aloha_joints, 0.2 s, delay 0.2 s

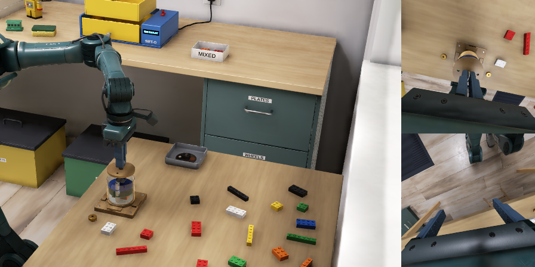R joints 97 64 -83 129 -79 98 -115, 341 -239 165, 0 0 -100, 0 100 0, 110. L joints 97 32 -95 81 -84 91 59, 532 161 134, 0 1 -100, 17 -99 -1, 5. Torso joints 280. Base. Camera 1274 -1007 946, -36 81 -46, 90 43 5
[1.699, 0.550, -1.649, 1.419, -1.467, 1.583, 1.037, 0.05, 1.693, 1.125, -1.448, 2.250, -1.383, 1.717, -1.999, 1.00, 0.280, 0.000, 0.000, 0.000]

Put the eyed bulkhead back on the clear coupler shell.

[1.674, 0.552, -1.659, 1.424, -1.484, 1.557, 1.048, 0.00, 1.693, 1.125, -1.448, 2.250, -1.383, 1.717, -1.999, 1.00, 0.280, 0.000, 0.000, 0.000]
